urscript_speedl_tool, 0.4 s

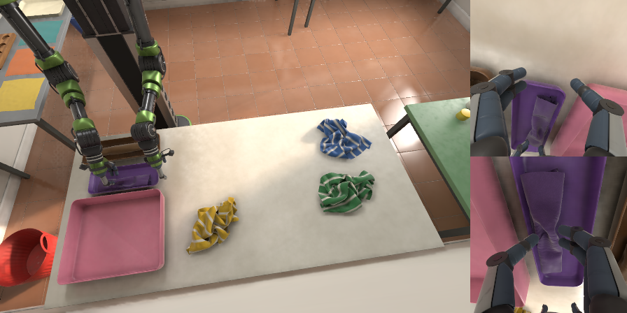R -594 985 375, 2 100 -10, -14 10 99, 30, tips 0 -24 145, 12 23 147, -12 23 147. L -359 979 418, 1 100 -1, 28 -1 -96, 69, tips 0 44 145, 12 -42 146, -12 -43 147. Base. Camera 1057, -1 90 44, 100 1 0

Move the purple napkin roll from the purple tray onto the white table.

speedl(in_tool([-0.015, -0.004, 0.050, -0.03, 0.02, 0.00]), a=5) # right
rq_move(201) # right
set_thumb([0.000, 0.004, -0.001]) # right
set_index([0.000, -0.005, 0.000]) # right
set_middle([0.000, -0.005, 0.000]) # right
speedl(in_tool([0.000, 0.000, 0.000, 0.00, 0.00, 0.00]), a=5) # left
rq_move(113) # left
set_thumb([0.000, 0.000, 0.000]) # left
set_index([0.000, 0.000, 0.000]) # left
set_middle([0.000, 0.000, 0.000]) # left
set_base([0.000, 0.000, 0.000])
